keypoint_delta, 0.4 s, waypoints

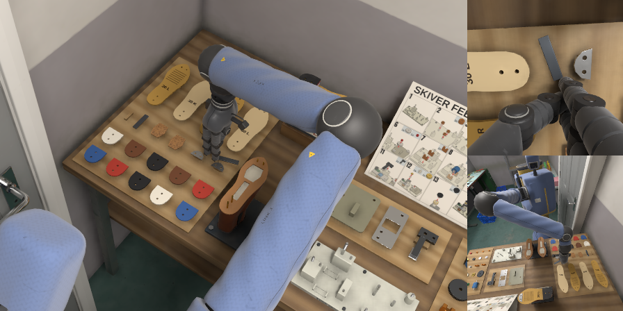R 63 1343 1018, 0 100 0, -63 0 -77, 0, tips 0 21 172, 15 28 192, -15 28 192. Base. Camera 1384, 6 81 59, 100 -8 0

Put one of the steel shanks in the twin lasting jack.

R544499513500499501500499501t500523480i500490499m500490499 B500500500
